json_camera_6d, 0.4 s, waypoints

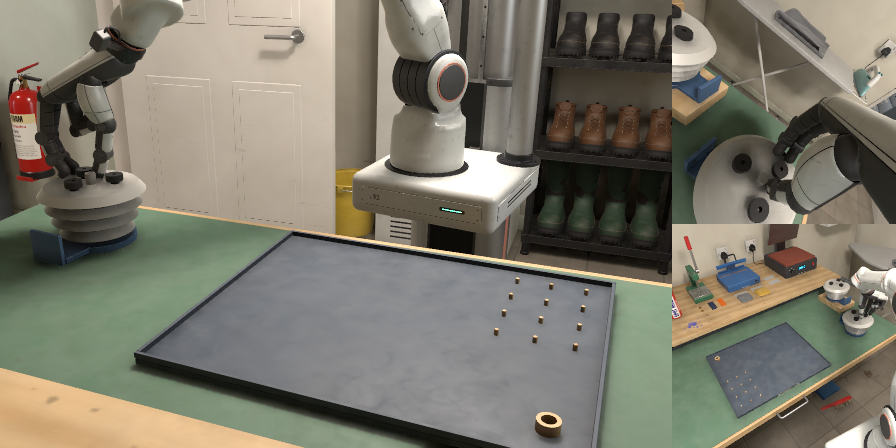R -402 -93 1118, -1 94 33, -96 -10 27, 34, tips 20 38 177, 33 93 178, 8 94 178, -14 58 85, -31 57 77. Base. Camera 1263, 0 -93 -36
{"arm": {"position": [-0.402, -0.093, 1.118], "rotation": [-0.285, 0.317, -0.905, -0.958, -0.099, 0.268], "gripper": 0.034, "thumb": [0.020, 0.038, 0.177], "index": [0.033, 0.093, 0.178], "middle": [0.008, 0.094, 0.178], "ring": [-0.014, 0.058, 0.085], "little": [-0.031, 0.057, 0.077]}, "base": [0.000, 0.000, 0.000]}

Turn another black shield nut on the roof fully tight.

{"arm": {"position": [-0.403, -0.093, 1.118], "rotation": [-0.244, 0.322, -0.915, -0.970, -0.083, 0.229], "gripper": 0.033, "thumb": [0.021, 0.039, 0.177], "index": [0.034, 0.094, 0.178], "middle": [0.008, 0.094, 0.178], "ring": [-0.014, 0.058, 0.092], "little": [-0.030, 0.055, 0.083]}, "base": [0.000, 0.000, 0.000]}
